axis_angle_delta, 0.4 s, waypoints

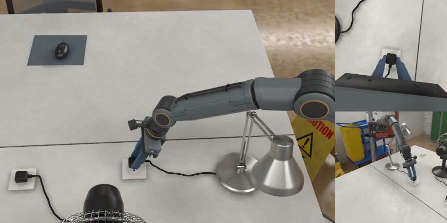R 816 406 58, 27 26 -93, 71 -71 0, 35. Camera 239 978 1261, 40 -51 -76, -76 -65 4

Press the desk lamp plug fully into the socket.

position: 0.0 0.1 -1.1; rotation: 0.46 -0.89 0.04 0.1; gripper: 2.5
